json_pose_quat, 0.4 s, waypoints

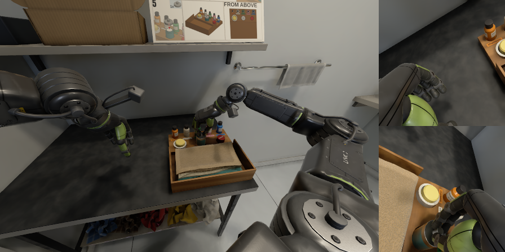R 435 -341 90, 5 0 -100, 67 74 4, 4, tips 15 38 124, 24 56 125, 6 58 125, -10 43 56, -22 41 51. L 439 -46 160, -16 -6 -99, -96 25 14, 46, tips 15 -16 124, 21 -77 125, 4 -78 125, -13 -78 122, -28 -80 109. Base. Head -33 35. Camera 95 -51 444, 68 -45 -58, -55 -84 0
{"right": {"position": [0.435, -0.341, 0.090], "rotation": [0.024, 0.361, 0.932, 0.012], "gripper": 0.004, "thumb": [0.015, 0.038, 0.124], "index": [0.024, 0.056, 0.125], "middle": [0.006, 0.058, 0.125], "ring": [-0.010, 0.043, 0.056], "little": [-0.022, 0.041, 0.051]}, "left": {"position": [0.439, -0.046, 0.160], "rotation": [0.081, 0.611, -0.787, -0.024], "gripper": 0.046, "thumb": [0.015, -0.016, 0.124], "index": [0.021, -0.077, 0.125], "middle": [0.004, -0.078, 0.125], "ring": [-0.013, -0.078, 0.122], "little": [-0.028, -0.080, 0.109]}, "base": [0.000, 0.000, 0.000], "head": [-0.580, 0.618]}

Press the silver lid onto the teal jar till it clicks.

{"right": {"position": [0.434, -0.341, 0.084], "gripper": 0.000, "thumb": [0.017, 0.056, 0.117], "index": [0.022, 0.047, 0.121], "middle": [0.006, 0.049, 0.121], "little": [-0.021, 0.041, 0.052]}, "left": {"index": [0.021, -0.078, 0.125], "ring": [-0.013, -0.077, 0.122], "little": [-0.028, -0.079, 0.109]}, "head": [-0.578, 0.618]}
